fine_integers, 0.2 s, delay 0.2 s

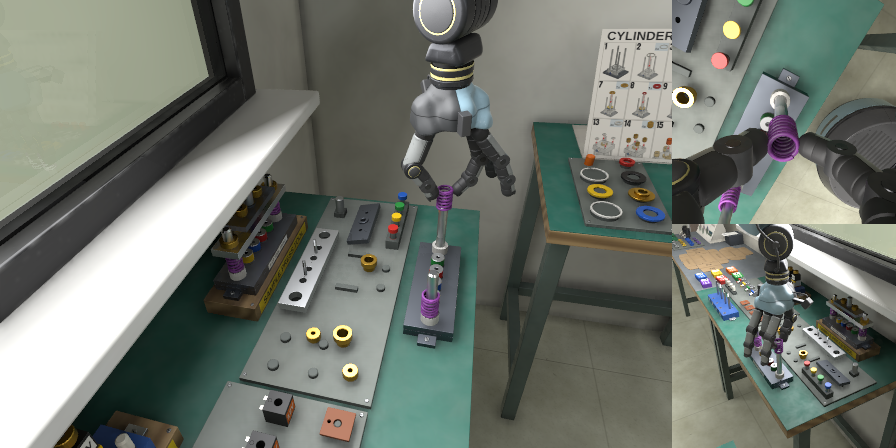R 735 -126 156, -3 -2 -100, -83 -55 4, 21, tips 0 -24 176, 30 95 176, 0 21 178, -30 95 176. Camera 611 511 561, 37 -71 -60, -90 -42 -7
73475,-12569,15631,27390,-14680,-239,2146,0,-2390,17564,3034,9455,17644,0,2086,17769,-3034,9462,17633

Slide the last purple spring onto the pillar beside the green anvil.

73521,-12530,12005,27394,-14679,-225,702,0,-1611,17337,3034,9505,17591,0,892,17374,-3034,9451,17641
